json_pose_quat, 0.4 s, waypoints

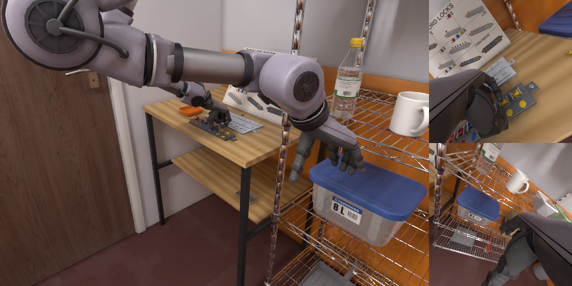R 167 -270 969, 0 0 -100, 100 0 0, 96, tips 15 -12 123, 26 105 124, 5 106 125, -16 106 122, -40 102 103. L 212 289 823, 1 0 -100, -96 -26 -1, 2, tips 16 -34 108, 22 -58 107, 5 -43 74, -11 -40 66, -27 -38 59. Base. Camera -213 -615 1273, 36 81 -45, 91 -41 -1
{"right": {"position": [0.167, -0.270, 0.969], "rotation": [0.000, -0.707, -0.707, 0.000], "gripper": 0.096, "thumb": [0.015, -0.012, 0.123], "index": [0.026, 0.105, 0.124], "middle": [0.005, 0.106, 0.125], "ring": [-0.016, 0.106, 0.122], "little": [-0.040, 0.102, 0.103]}, "left": {"position": [0.212, 0.289, 0.823], "rotation": [0.002, -0.795, 0.607, -0.004], "gripper": 0.002, "thumb": [0.016, -0.034, 0.108], "index": [0.022, -0.058, 0.107], "middle": [0.005, -0.043, 0.074], "ring": [-0.011, -0.040, 0.066], "little": [-0.027, -0.038, 0.059]}, "base": [0.000, 0.000, 0.000]}

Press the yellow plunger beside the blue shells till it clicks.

{"right": {"position": [0.167, -0.271, 0.969]}, "left": {"position": [0.207, 0.289, 0.812], "rotation": [-0.001, -0.795, 0.607, 0.001], "gripper": 0.003, "index": [0.022, -0.060, 0.111], "middle": [0.005, -0.043, 0.073], "ring": [-0.011, -0.040, 0.065]}}
